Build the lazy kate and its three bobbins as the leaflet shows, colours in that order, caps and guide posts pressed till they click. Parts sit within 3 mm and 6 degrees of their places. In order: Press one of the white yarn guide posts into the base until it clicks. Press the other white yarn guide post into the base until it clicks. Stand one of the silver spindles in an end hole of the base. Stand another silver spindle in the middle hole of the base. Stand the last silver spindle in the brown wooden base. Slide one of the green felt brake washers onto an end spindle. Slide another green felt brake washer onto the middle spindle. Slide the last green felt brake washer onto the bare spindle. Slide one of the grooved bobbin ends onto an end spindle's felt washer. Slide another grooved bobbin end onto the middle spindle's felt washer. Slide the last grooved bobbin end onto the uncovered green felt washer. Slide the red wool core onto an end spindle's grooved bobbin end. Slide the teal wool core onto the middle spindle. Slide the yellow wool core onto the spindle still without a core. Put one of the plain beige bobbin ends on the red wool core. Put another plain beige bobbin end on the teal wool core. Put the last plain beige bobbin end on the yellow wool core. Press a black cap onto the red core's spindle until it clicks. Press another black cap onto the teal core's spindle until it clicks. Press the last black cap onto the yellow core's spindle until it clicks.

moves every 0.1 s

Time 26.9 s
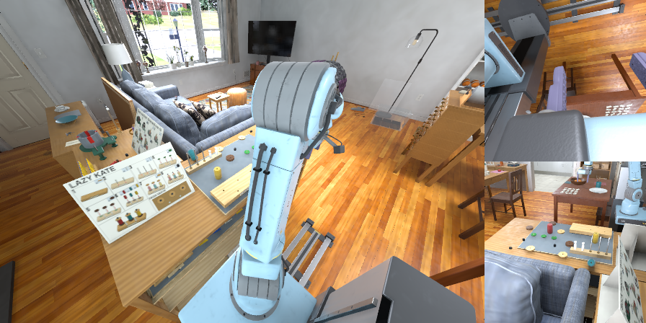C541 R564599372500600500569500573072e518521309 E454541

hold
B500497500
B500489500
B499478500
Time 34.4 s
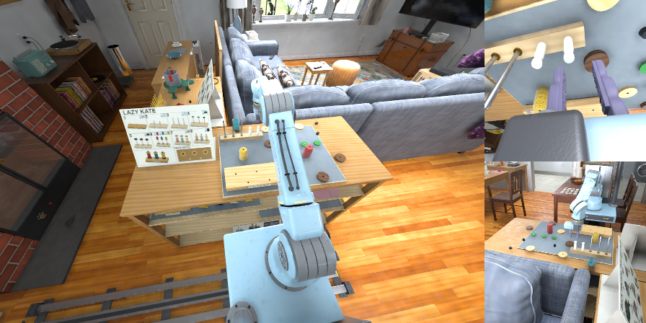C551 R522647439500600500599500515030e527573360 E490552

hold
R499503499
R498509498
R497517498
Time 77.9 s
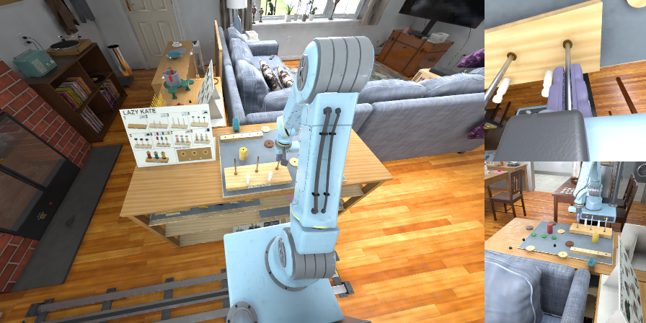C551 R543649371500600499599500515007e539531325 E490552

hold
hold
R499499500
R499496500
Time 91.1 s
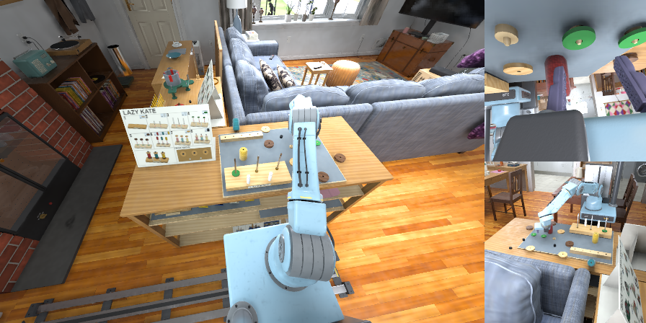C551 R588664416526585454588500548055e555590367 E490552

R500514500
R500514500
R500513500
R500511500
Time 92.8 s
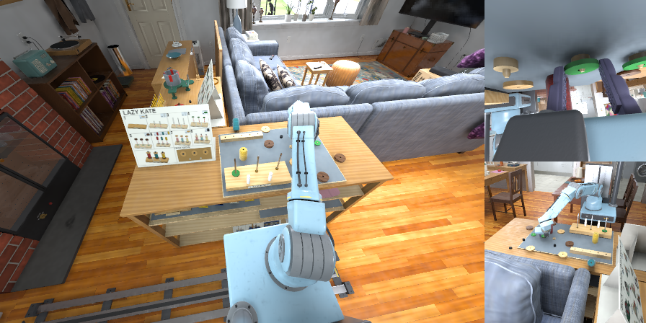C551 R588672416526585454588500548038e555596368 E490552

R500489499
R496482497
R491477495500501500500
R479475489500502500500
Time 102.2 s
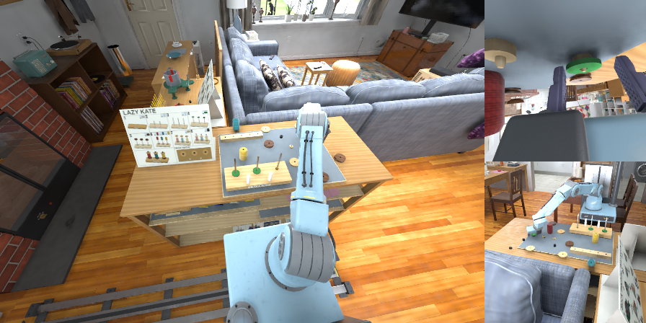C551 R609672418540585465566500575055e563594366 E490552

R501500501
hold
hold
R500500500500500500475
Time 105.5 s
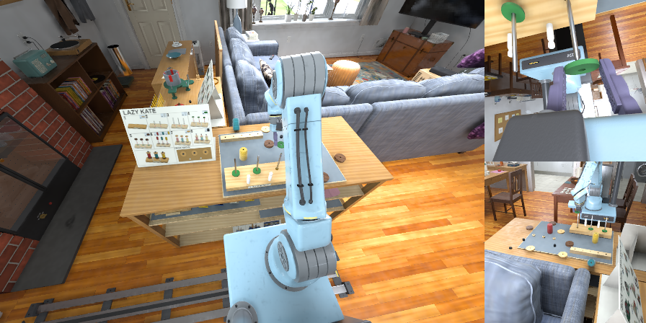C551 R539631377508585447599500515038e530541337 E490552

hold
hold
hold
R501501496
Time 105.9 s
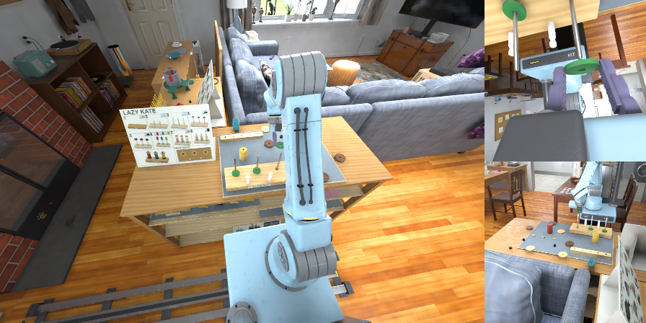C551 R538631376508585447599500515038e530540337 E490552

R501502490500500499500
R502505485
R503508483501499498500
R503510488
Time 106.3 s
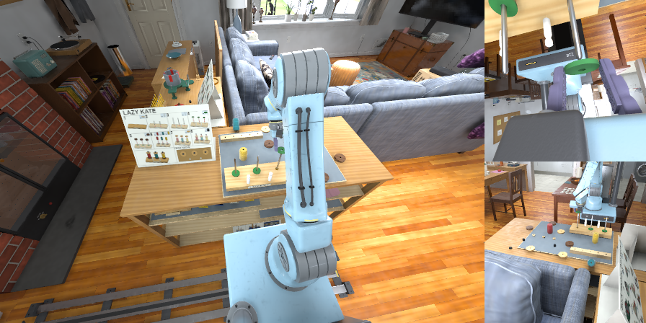C551 R539633370510585448599498516038e529538334 E490552

R501510495
R500510499
R500510500
R500515500
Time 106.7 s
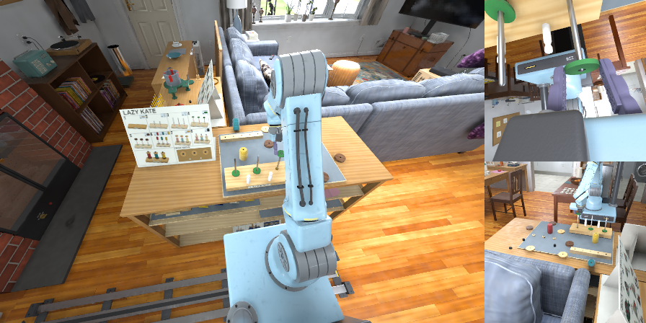C551 R539638369510585448599498516038e529539335 E490552

R500522500
R500529500
R500535500
R500537500
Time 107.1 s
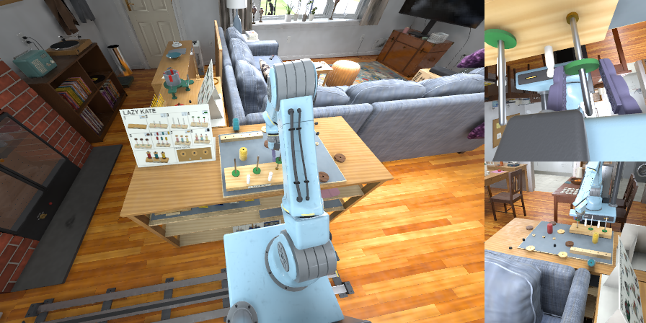C551 R539652369510585448599498516038e528545342 E490552

R500535500
R500530500e494519515
R500524501
R500516500
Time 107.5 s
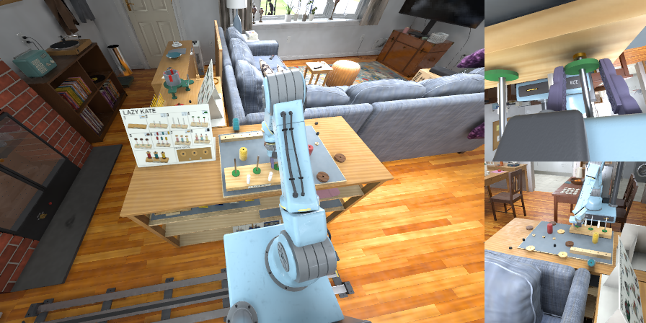C551 R539664369510585448599498516038e526554348 E490552

R500509500
hold
hold
hold
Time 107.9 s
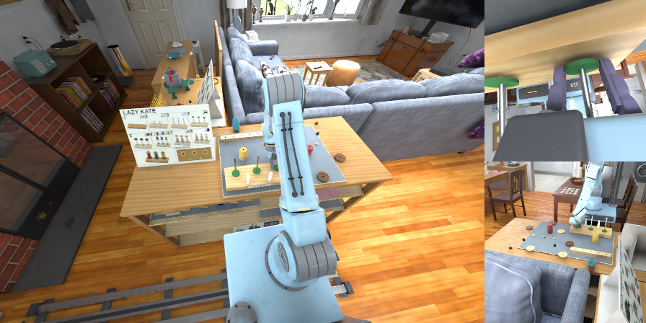C551 R539665369510585448599498516038e526555350 E490552

R500500500500500500515
R500500500500500500511
hold
hold
hold
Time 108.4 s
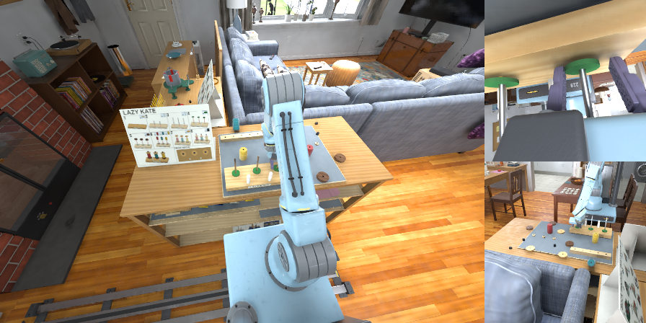C551 R539665369510585448599498516049e526555350 E490552

R499497502
R497493506
R496489515
R496489524499500500522
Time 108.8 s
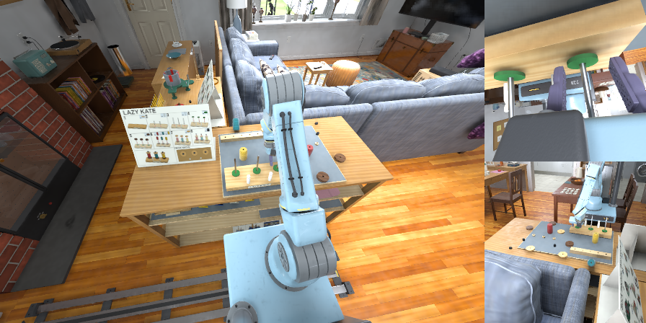C551 R538662374510585448599498516049e526555349 E490552

R496493536
R495498545500500501500
R494501549
R494503550
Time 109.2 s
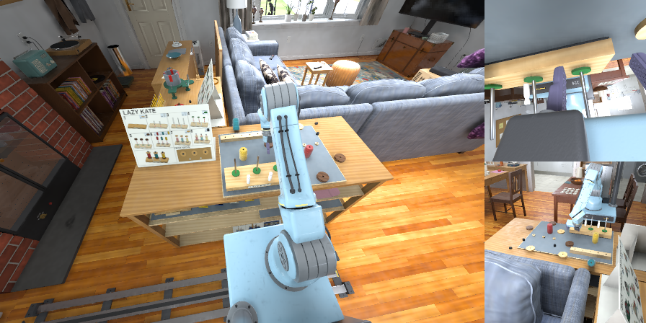C551 R536660393510585448599498516071e527564356 E490552

R494505549
R494506547500501501500
R495506542
R496507537
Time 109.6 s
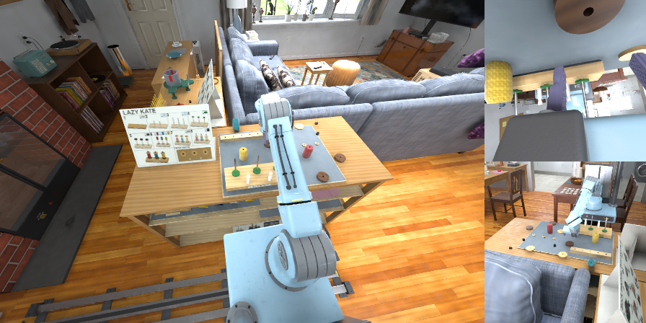C551 R533663412509585447599499515071e528582365 E490552

R497506527
R498505518
R499503509
hold
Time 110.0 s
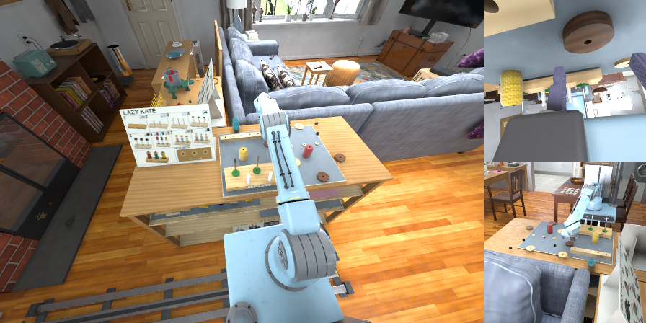C551 R532664419508585447599499515071e529595368 E490552

hold
hold
R501505500500500501500
R501511500
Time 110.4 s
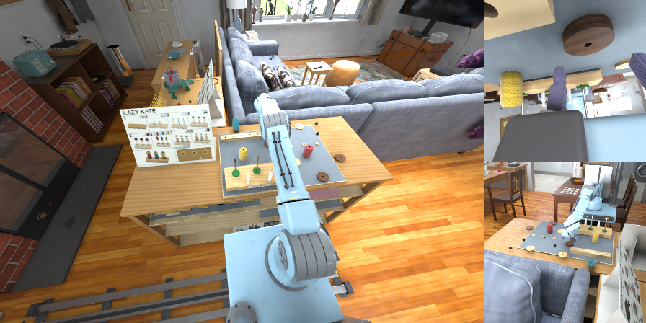C551 R533666419508585447599500515071e530596369 E490552

R501516500
R500517500
R500515500
R500512500
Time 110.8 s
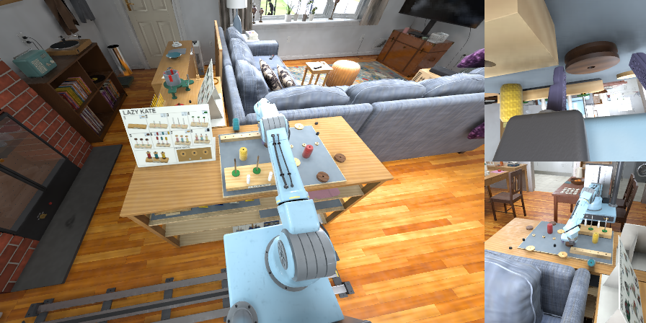C551 R533672419508585447599500515071e530600369 E490552

R501506500
R502503500
hold
hold
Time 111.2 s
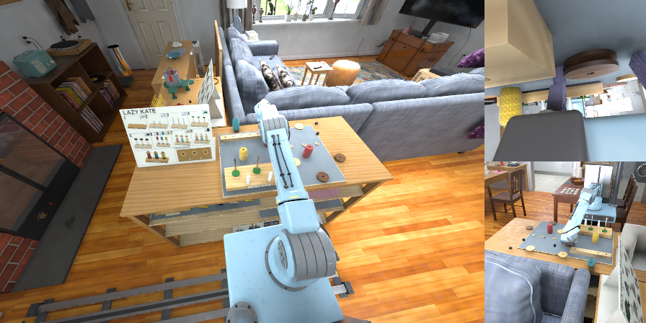C551 R533674419508585447599500515071e530602370 E490552

R500500500500500500476
hold
hold
hold
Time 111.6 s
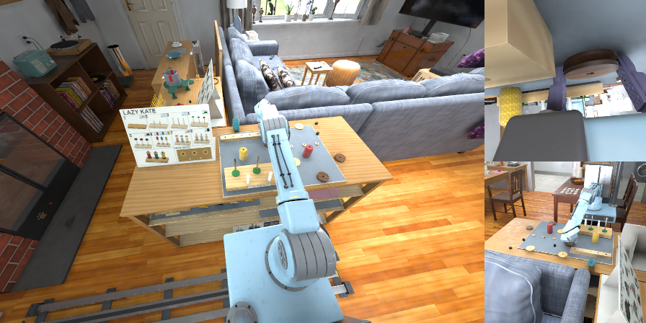C551 R533674419508585447599500515056e530602370 E490552

R500499500
R500495500
R499490499
R495481496
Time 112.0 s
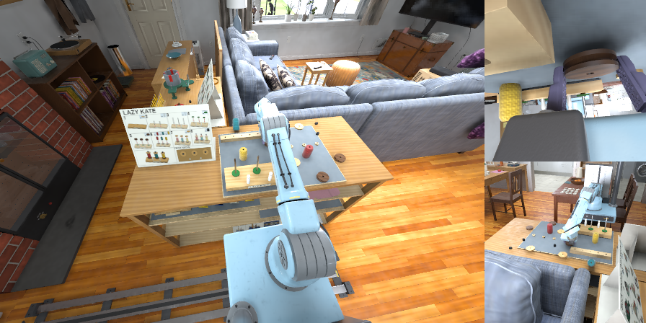C551 R533671419508585447599500515055e530600369 E490552

R490474491
R483469483
R477468477
R472469473
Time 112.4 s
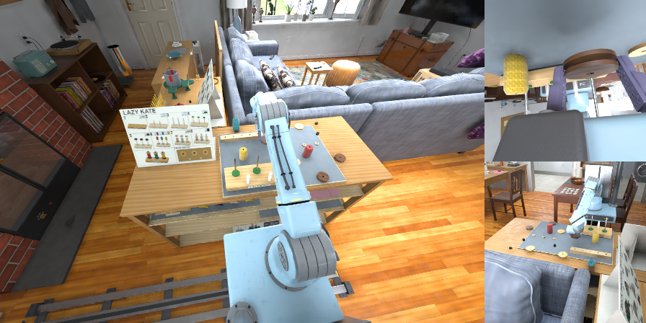C551 R525658411508585448599500515055e525583365 E490552

R470471471
R469472470
R469473470
R469475469
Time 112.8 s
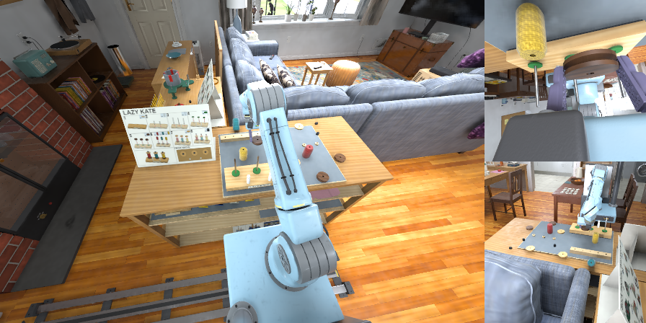C551 R511646398508585448599500515055e518565355 E490552

R469477469
R468478469
R467478469
R467480468
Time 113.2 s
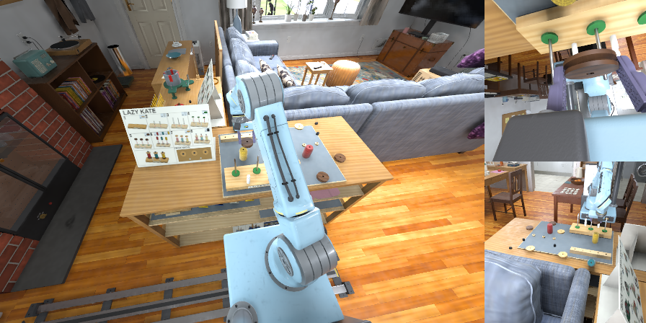C551 R497636384508585448599500515055e512553344 E490552

R468482468
R470486471
R475491476
R483496484500500500500e490493487
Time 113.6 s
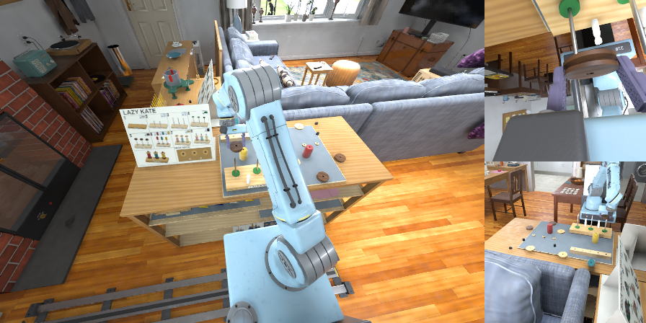C551 R486631372508585448599500515055e507546335 E490552

R489498489
R495500495
hold
hold
hold
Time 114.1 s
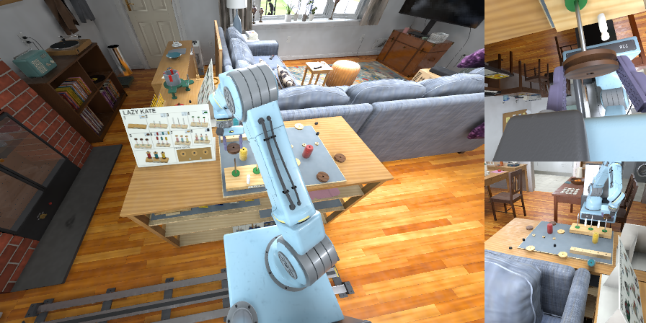C551 R484631370508585448599500515055e505545333 E490552

R501500495
R502501489
R503501483
R503503479
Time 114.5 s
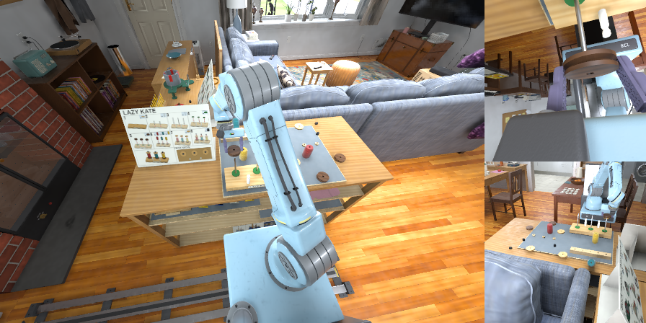C551 R484631366508585448599500515055e505542330 E490552

R502506482499500500500
R502507489
R501508495
R500509498
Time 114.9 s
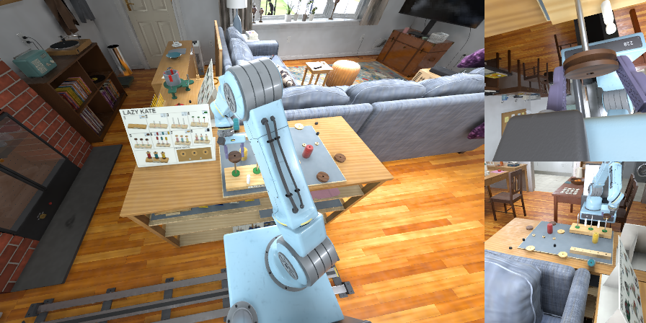C551 R485634361508584447599500515055e505541328 E490552

R500514500
R500519501
R500526500
R500534500
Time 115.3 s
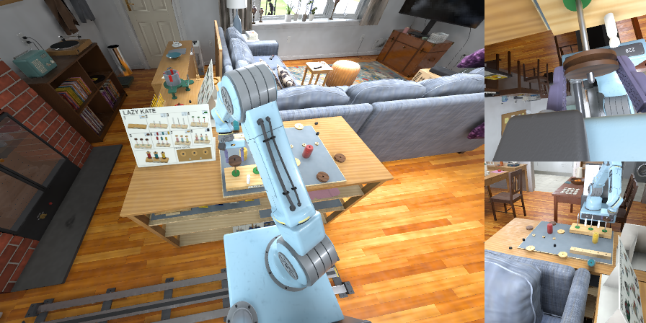C551 R485643361508584447599500515055e503545332 E490552

R500537500
R501537500
R500531500
R500525500
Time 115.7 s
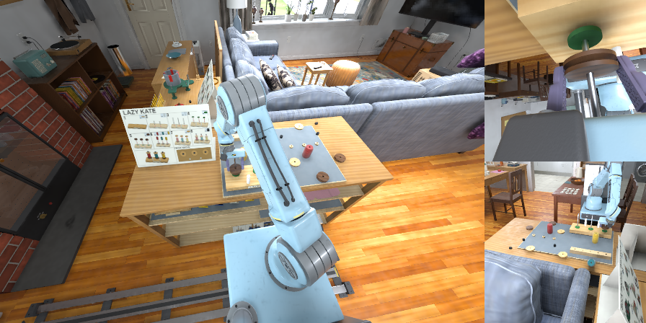C551 R485658360508584447599500515055e500553338 E490552

R500516500
R500510500
hold
R500501500
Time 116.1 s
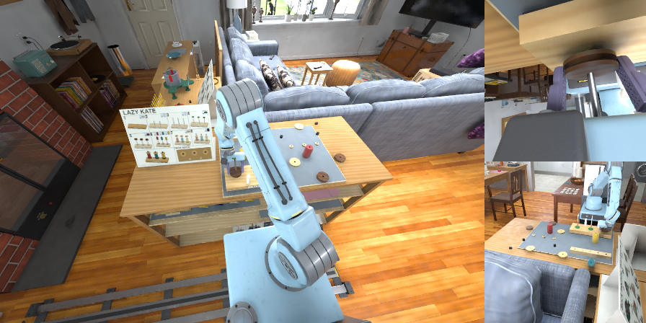C551 R485663361508584447599500515055e499556340 E490552

hold
hold
R500501500500500500515
R500501500500500500512
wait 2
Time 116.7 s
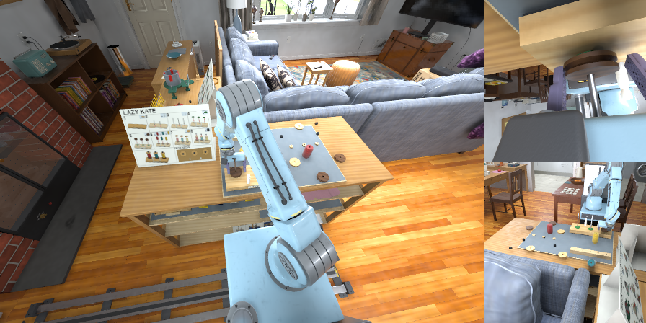C551 R485663361508584447599500515068e499556340 E490552

R500499500
hold
R499497502
R498494504
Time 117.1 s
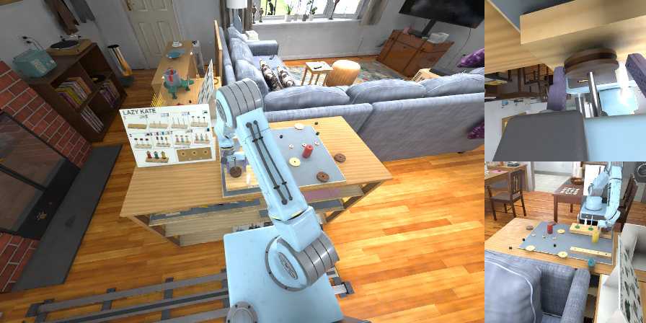C551 R485662361508584447599500515068e499556340 E490552

R498489506
R499485506
R500477505500500500504
R501468504
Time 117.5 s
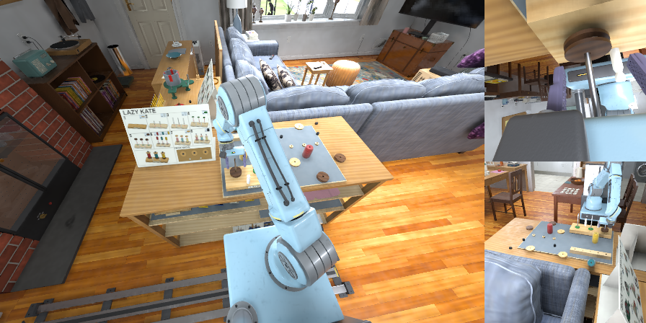C551 R485654363508585447599500515071e500553338 E490552

R505460504
R510454504
R517452503
R525454502
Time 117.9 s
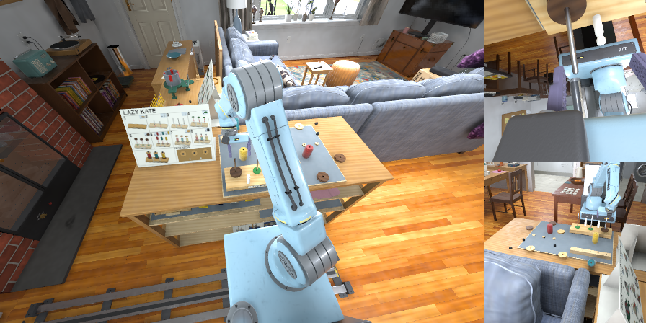C551 R490634365508585447599500515072e507543332 E490552

R534459502
R541468501
R546478500
R551486499e520488492
